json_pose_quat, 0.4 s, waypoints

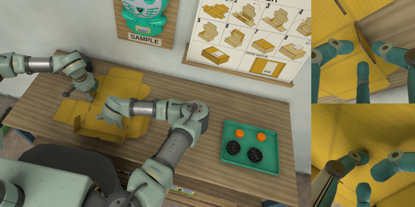R 454 -20 18, 30 26 -92, -95 16 -27, 10, tips 0 1 146, 16 10 108, -16 10 108. L 533 103 67, 17 0 -98, 1 100 0, 28, tips 0 21 147, 20 -11 147, -19 -11 147. Base. Camera 13 -274 884, 54 7 -84, 19 -98 4
{"right": {"position": [0.454, -0.020, 0.018], "rotation": [0.203, -0.647, 0.735, -0.002], "gripper": 0.010, "thumb": [0.000, 0.001, 0.146], "index": [0.016, 0.010, 0.108], "middle": [-0.016, 0.010, 0.108]}, "left": {"position": [0.533, 0.103, 0.067], "rotation": [0.088, 0.003, 0.996, -0.001], "gripper": 0.028, "thumb": [0.000, 0.021, 0.147], "index": [0.020, -0.011, 0.147], "middle": [-0.019, -0.011, 0.147]}, "base": [0.000, 0.000, 0.000]}

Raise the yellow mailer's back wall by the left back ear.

{"right": {"position": [0.449, -0.023, -0.002], "rotation": [0.187, -0.646, 0.740, 0.002], "gripper": 0.014, "thumb": [0.000, -0.007, 0.151], "middle": [-0.017, 0.009, 0.109]}, "left": {"position": [0.536, 0.101, 0.055], "rotation": [0.088, 0.006, 0.996, -0.001], "gripper": 0.003, "thumb": [0.000, 0.008, 0.141], "index": [0.003, -0.002, 0.138], "middle": [-0.002, -0.001, 0.138]}, "base": [0.000, -0.001, 0.000]}
